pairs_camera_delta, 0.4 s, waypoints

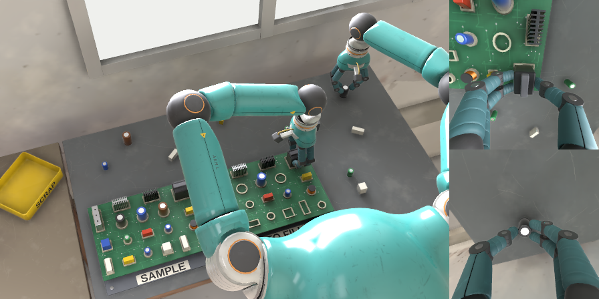R 357 -186 1638, -1 56 83, -100 5 -4, 17, tips 0 -18 146, 12 16 147, -12 16 147. L 191 12 1483, -3 54 84, -32 -80 50, 27, tips 0 22 145, 12 -22 145, -12 -22 145. Base. Camera 1289, 1 -56 -83

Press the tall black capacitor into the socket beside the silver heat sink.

R: position x=+0 y=+0 z=+2 rotation rx=-0.1 ry=+0.0 rz=+0.0 grip=-17 thumb thumb_x=+0 thumb_y=+13 thumb_z=-5 index index_x=+0 index_y=-9 index_z=-3 middle middle_x=+0 middle_y=-11 middle_z=-4 | L: position x=+0 y=+10 z=+15 rotation rx=-0.3 ry=+0.0 rz=+0.1 grip=-15 thumb thumb_x=+0 thumb_y=-28 thumb_z=-13 index index_x=+0 index_y=+22 index_z=-7 middle middle_x=+0 middle_y=+20 middle_z=-7 | base forward=+0 left=+0 turn_left=+0.0
